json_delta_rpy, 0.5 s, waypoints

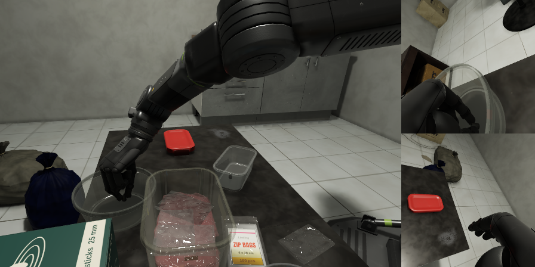R 466 -51 848, 0 0 -100, 100 0 0, 96, tips 15 -12 123, 21 106 124, 4 106 125, -13 107 122, -28 104 102. L 657 416 530, -16 6 -99, -34 -94 0, 0, tips 15 -39 125, 16 -57 126, 7 -44 71, -10 -41 63, -21 -39 57. Camera 272 701 875, 49 -78 -39, -84 -54 2

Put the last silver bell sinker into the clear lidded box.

{"right": {"position": {"x": -0.2, "y": -0.1, "z": 0.2}, "rotation": {"roll": 0.1, "pitch": -0.1, "yaw": 0.0}}, "left": {"position": {"x": -14.7, "y": -24.7, "z": 77.7}, "rotation": {"roll": 0.0, "pitch": -0.1, "yaw": 2.0}, "thumb": {"thumb_x": 1.0, "thumb_y": -3.3, "thumb_z": -0.8}, "index": {"index_x": 0.5, "index_y": 3.5, "index_z": -1.0}, "middle": {"middle_x": 0.0, "middle_y": 0.0, "middle_z": -0.2}, "ring": {"ring_x": -0.1, "ring_y": -0.3, "ring_z": 0.5}, "little": {"little_x": 0.2, "little_y": 0.0, "little_z": -0.1}}}
